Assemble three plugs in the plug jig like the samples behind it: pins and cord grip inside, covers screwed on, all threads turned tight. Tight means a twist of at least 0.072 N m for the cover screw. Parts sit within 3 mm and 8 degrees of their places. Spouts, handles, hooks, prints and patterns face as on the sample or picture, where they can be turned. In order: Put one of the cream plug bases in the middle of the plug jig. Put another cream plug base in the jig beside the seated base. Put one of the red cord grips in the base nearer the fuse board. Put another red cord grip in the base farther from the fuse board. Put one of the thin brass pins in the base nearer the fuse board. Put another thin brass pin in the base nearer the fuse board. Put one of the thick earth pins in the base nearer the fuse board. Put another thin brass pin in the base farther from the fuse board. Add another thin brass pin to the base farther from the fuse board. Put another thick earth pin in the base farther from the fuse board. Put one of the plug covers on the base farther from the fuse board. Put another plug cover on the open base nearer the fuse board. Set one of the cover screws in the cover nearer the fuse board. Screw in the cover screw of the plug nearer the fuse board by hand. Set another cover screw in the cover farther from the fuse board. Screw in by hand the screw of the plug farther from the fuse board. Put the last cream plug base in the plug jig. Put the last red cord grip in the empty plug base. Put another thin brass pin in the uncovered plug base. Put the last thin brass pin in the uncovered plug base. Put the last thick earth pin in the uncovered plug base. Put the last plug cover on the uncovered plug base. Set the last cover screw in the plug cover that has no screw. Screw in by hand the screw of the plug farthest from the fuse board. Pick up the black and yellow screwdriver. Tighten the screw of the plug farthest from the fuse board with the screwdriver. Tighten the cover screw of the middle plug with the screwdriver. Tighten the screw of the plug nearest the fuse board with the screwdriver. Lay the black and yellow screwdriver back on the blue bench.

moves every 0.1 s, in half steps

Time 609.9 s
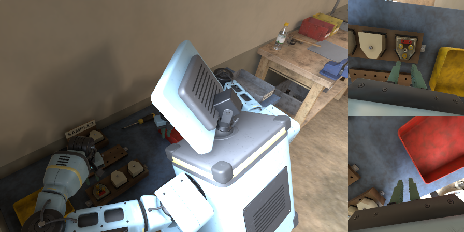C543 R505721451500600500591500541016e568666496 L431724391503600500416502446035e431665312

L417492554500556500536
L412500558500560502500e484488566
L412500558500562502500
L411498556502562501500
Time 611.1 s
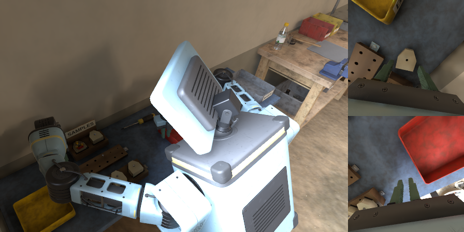C543 R505721451500600500591500541016e568666496 L389733418501600500410501544064e428669352

hold
hold
hold
hold
L500506502
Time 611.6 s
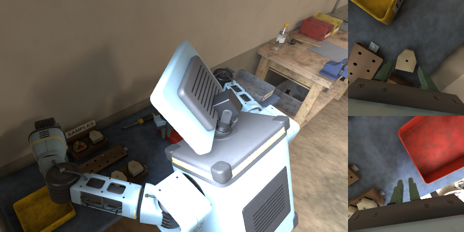C543 R505721451500600500591500541016e568666496 L389734418500600500410500544064e428670352

L500514502
L500522502500502500500
L500526500
L500524500
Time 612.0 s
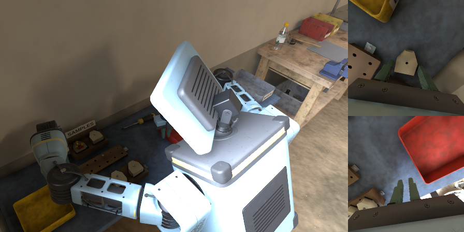C543 R505721451500600500591500541016e568666496 L389738419500600500411500545064e428672353

L500518500
hold
hold
L500500500500500500460
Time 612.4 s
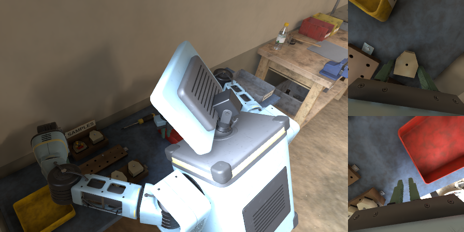C543 R505721451500600500591500541016e568666496 L389741419500600500411500545064e428673353

L500500500500500500460
L500500500500500500460
L500500500500500500490
L500500500500500500490
L500500500500500500490
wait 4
L500488500
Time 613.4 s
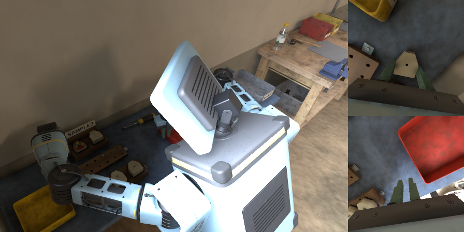C543 R505721451500600500591500541016e568666496 L389741419500600500411500545053e428673353

L502472500500502500500
L507450496500508500500e498468486
L515436488500518500500
L533434477500538500500
